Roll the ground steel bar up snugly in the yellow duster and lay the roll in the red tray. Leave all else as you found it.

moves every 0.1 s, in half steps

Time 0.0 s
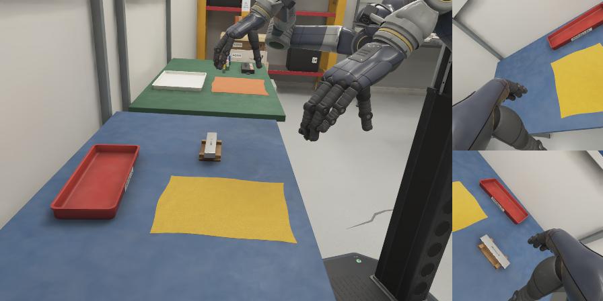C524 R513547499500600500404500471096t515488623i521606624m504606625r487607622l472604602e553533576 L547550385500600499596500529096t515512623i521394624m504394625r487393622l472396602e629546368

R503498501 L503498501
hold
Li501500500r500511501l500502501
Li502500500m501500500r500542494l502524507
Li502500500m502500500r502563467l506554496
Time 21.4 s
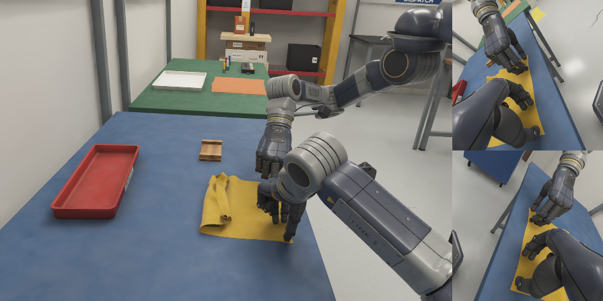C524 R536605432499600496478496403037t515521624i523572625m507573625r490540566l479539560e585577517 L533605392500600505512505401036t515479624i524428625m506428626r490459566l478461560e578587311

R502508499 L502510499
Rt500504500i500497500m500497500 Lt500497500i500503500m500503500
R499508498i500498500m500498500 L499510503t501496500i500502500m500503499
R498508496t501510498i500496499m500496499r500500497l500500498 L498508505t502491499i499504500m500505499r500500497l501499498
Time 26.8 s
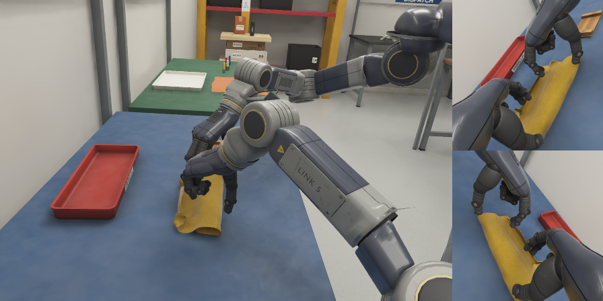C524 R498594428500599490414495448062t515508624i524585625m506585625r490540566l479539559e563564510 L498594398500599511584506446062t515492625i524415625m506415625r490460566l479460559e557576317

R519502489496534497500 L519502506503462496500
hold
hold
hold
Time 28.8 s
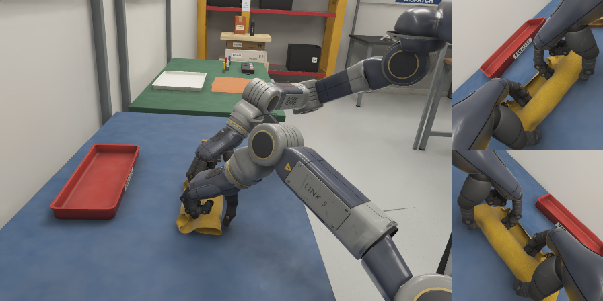C524 R498604426500599488407495463051t515514624i524580625m506580625r490540567l478539560e565571507 L497604399500599512591505459051t515486624i524420625m506421625r490460566l478461560e561583320

R502502499t500507500i500496500m500497500r500500498l501500499 Lt501487499i499505500m500505499r500500499l501500499
Rt501517498i499492499m500492499r500500497l501500497 Lt501478497i499510499m500509498r500500497l501500497
Rt502526494i499487498m500488497r500500497 Lt502474494i499513498m500512497
Rt502522494i499488498m500488497r500500497l501500497 Lt499508501i500501500m500498501r500500501l500500501
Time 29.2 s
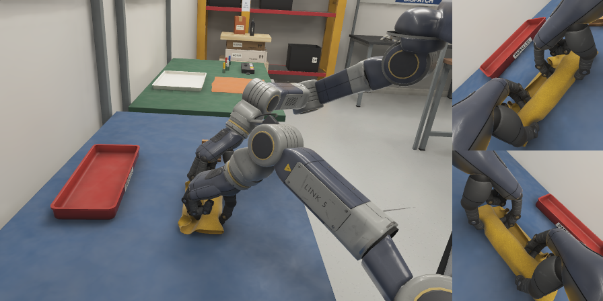C524 R498605426500599488407495464036t516524624i523576625m506572624r490540564l479539558e565571507 L497605399500599512591505459032t517473623i523423625m506429623r490460564l479461557e561583320

Rt500513497i500489499m500495499r500500497 L503500501t498512501
R502500499500500500500t499507499i500491499m500499501r500500497l500500498 Lt497513501m500494502
Rt498504500i500492500r500500497l500500498 Lt498511501
Rt498503500i500493499m500500501r500500497l500500498 L502504499t498508501
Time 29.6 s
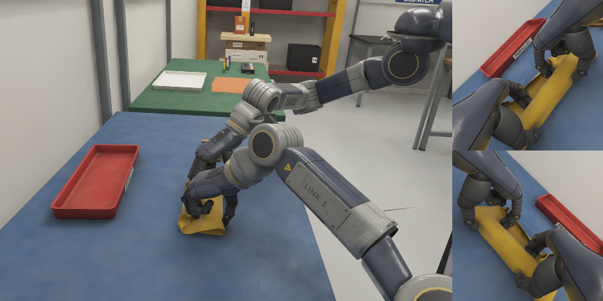C524 R498605426500599488407495464033t517525623i524576625m506570624r490540560l479539555e565571507 L497604399500599513591505459044t515483624i523424625m506423626r490460566l479461559e561583320

R503504501t498501500i500494499r500501498l500501498 L502508499i500499500
R503508501t499508498i499491498m500497499 L502510499t499496500i500505500m500506500
Rt500517496i499487498m499493498r499502500 Lt500495500
Rt501523494i499484497m499490497r499501499l500501499 Lt500495500m500506500
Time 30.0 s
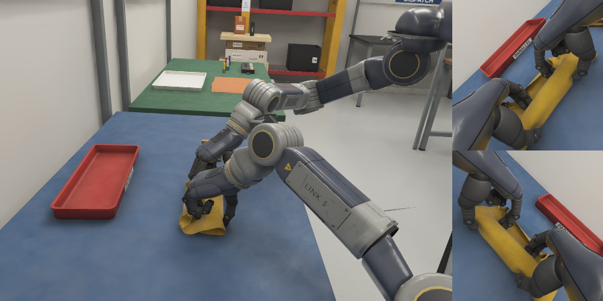C524 R498605426499599488407495464032t517525623i523576625m506570624r490541558l479540553e565571507 L497604399500599512591505459040t515483624i523428625m506428626r490460566l479461559e561583320

Lt500495500i500505500m500506500
Rt500522493i499483497r500501498l500501499 Lm500506500
Rt500523493m500490497l500501499 Lt500494500i500506500m500506500
Rr500501499 Lt500499500i500507500m500506500
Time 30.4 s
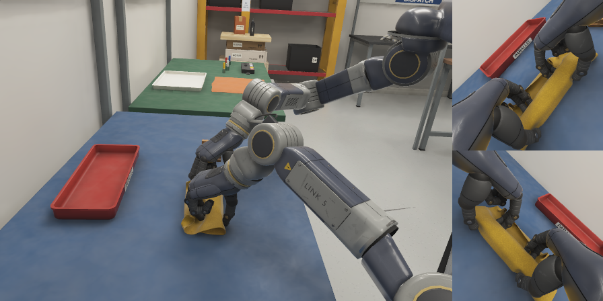C524 R498605426500599488407495464031t517526624i523575626m506569624r490542557l478542552e565571507 L497604399500599512591505459036t515483625i524429626m506434626r490460566l479461559e561583320

Rr500501499l500500499 Li500502499m500506499
Lm500507499
Lm500507499
Ri499483497
Lt500488498i499505499m499505497l500500499
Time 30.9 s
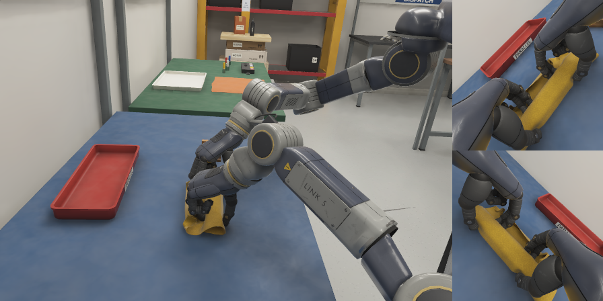C524 R498605427500599488407495464031t517526624i524575626m506569625r490543556l478542551e565571507 L497604399500599512591505459035t515484625i524430625m507438626r490460566l479461559e561583320

Lt501478496i499510498m499510495r500500497l500500497
Ri499482496m500490496 Lt502470493i499513497m499513494
R502502499 L502506499i499513497r500500497e500496496
R502494499t500524492 L502496499r500500497l501499498
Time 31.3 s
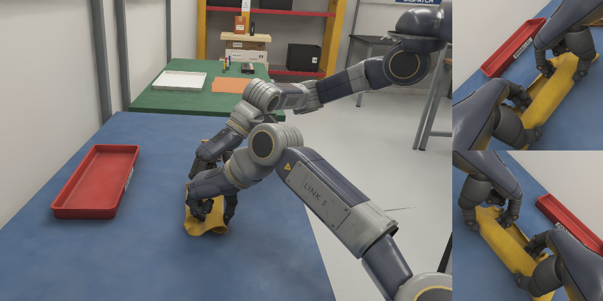C524 R498605426500599488407496464031t519525624i524574626m506568624r490543556l478542551e565571507 L497604399500599512591505459031t519481625i524432625m506439625r490460562l479461556e561582320

R502480499i498483496e493484503 L502482499t500471493i499513497m499513495l501499498
R503464501t499525492m499491497e487474506 L503466501m499514494r500500497l501499498
R504450500 L504452500t498472492i498514496r500500497l500500498
R504440498m500490497 L504442500t498471492i498515496m500515493l500500498
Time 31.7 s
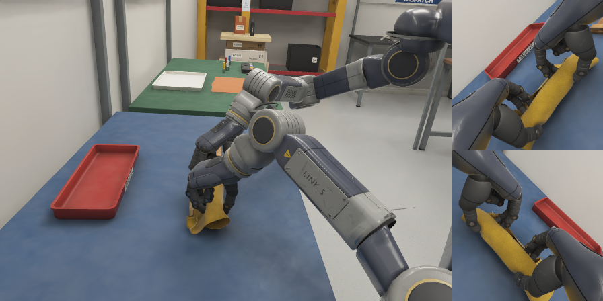C524 R498597426500599488407496464029t519526624i523573626m506567624r490543556l478542551e563567508 L497597399500599512591505459029t520480625i523432625m505439626r491460559l479460554e558580319

R502438499t498525492 L502438499r499499498l500500498
R502440499i499484496 L502440499l500499498
R503446501 L503448501m500515493r500499498
R503456501 L503456501i499515496r500499499
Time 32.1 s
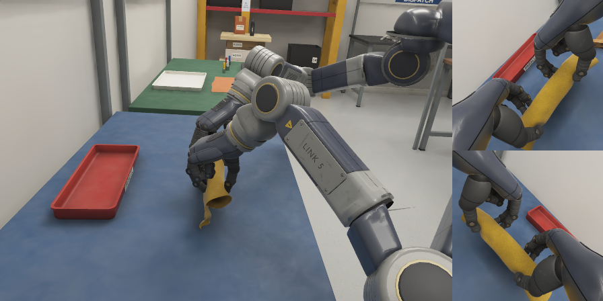C524 R498586427500599488407495464029t519526624i523573626m506567624r490543556l478542551e560561508 L497586399500599513591505459029t520480625i523432625m505440626r490459557l478459551e553574320

R503470501 L503470501r500499499l500499499
R502484499 L502486499r500498499
R502494499 Lm500515493
hold
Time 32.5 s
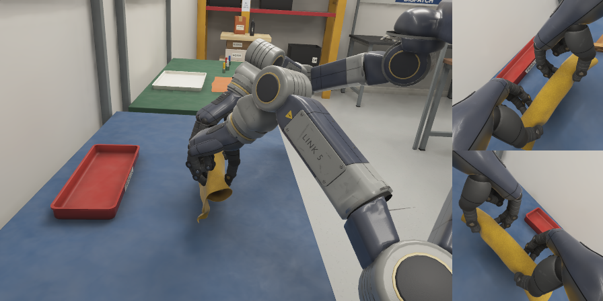C524 R498583426500599488407495464029t520526624i523573626m506567624r490543556l478542551e559559508 L497583399500599512591505459029t520480625i523432626m505440626r490457556l478458551e551572320

L502498499500502500500
hold
hold
L504498500
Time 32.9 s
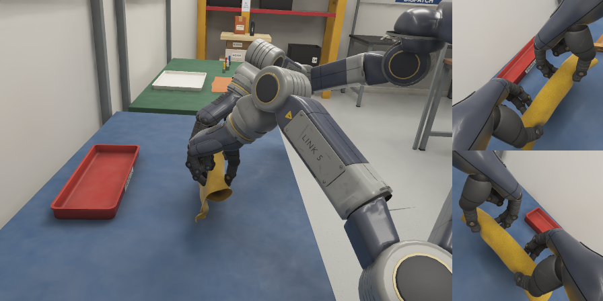C524 R498583426500599488407495464029t520526624i523573626m506567624r490543556l478542551e559559508 L497583399500599513591505459029t520480625i523432626m505440626r490457556l478458551e551572320

Le498494496
hold
hold
hold
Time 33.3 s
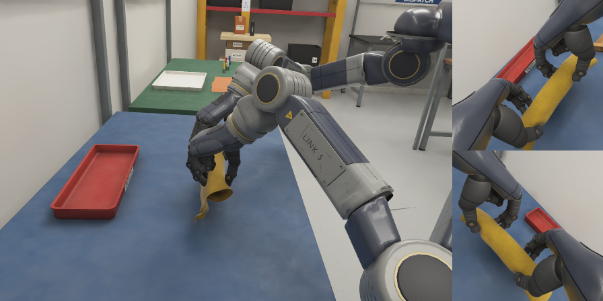C524 R498583426500599488407495464029t520526624i523573626m506567624r490543556l478542551e559559508 L497583399500599513591505459029t520480625i523432626m505440626r490457556l478458551e551571319

hold
hold
hold
hold
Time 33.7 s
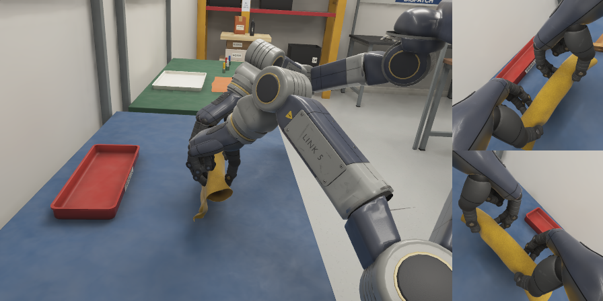C524 R498583426500599488407495464029t520526624i523573626m506567624r490543556l478542551e559559508 L497583399500599512591505459029t520480625i523432626m505440626r490457556l478458551e551571319

hold
hold
hold
hold
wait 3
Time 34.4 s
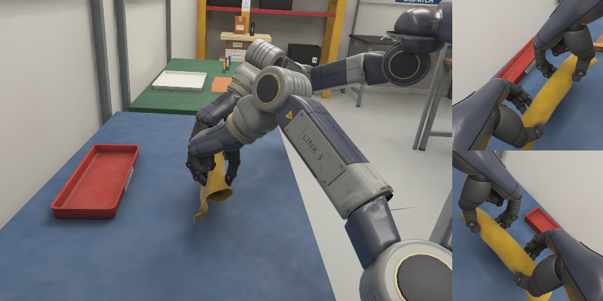C524 R498583426500599488407495464029t520526624i523573626m506567624r490543556l478542551e559559508 L497583399500599512591505459029t520480625i523432626m505440626r490457556l478458551e551571319

B501499500
B509494501
B522487502
B533480503
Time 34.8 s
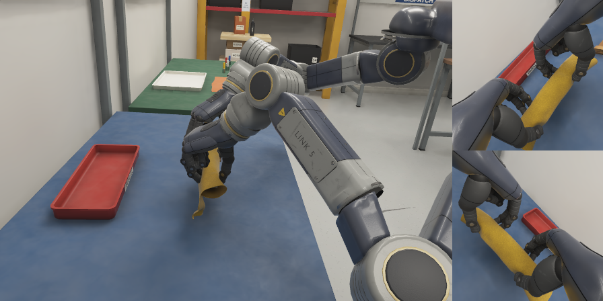C524 R493582429499599488407495464029t520526624i523573626m506567624r490543556l478542551e554559510 L492583402499599513591506459029t520480625i523432626m505440626r490457556l478458551e548571322

B536478503
Lm501515493 B532480503
B521487502
L514490493
